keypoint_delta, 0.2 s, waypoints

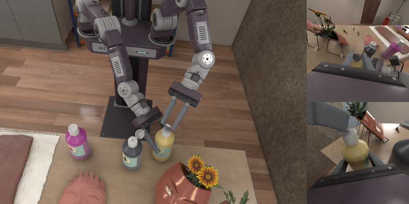R 110 749 417, 59 44 -68, -75 -1 -66, 71. L 112 629 433, -43 55 -72, -85 1 52, 32. Camera 836, 7 76 64, 100 -9 0

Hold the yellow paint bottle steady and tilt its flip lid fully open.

R498499500493498492508501506 L505502509505502498497502503
